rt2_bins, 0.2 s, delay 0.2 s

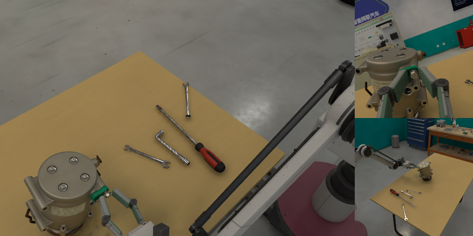R 831 -357 925, -6 -99 14, -98 4 -18, 22. Camera 940 -17 1580, -45 -48 -76, -74 68 1

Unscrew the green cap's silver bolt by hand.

0 128 128 128 118 40 143 210
